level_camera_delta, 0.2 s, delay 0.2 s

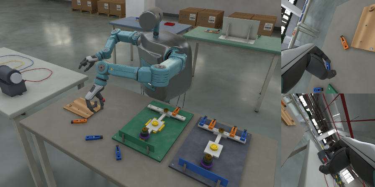R -417 641 1429, -66 71 -25, -43 -63 -64, 29, tips 15 17 124, 15 77 125, 6 44 74. L -216 638 907, 26 96 -9, 82 -17 54, 17, tips 15 -23 124, 15 -66 125, 6 -43 74. Base. Camera 748, 1 51 86, 100 -2 0

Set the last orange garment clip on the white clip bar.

R500500500500500500499t500501500i500500500m500500499 L443512517499416520501t499498500i499497501m501500500 B500500500
